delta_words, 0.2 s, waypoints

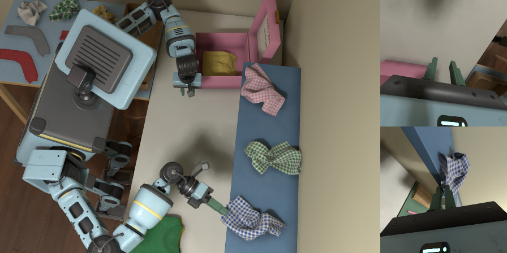R 97 1280 322, 80 31 -51, 26 -95 -17, 8. L -20 1453 871, 1 100 1, -100 1 6, 31. Base. Camera 2399, -1 90 44, 100 1 0

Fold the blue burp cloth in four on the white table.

R right 2 up 3 tipaway 0 close 3 L right 0 B500500500
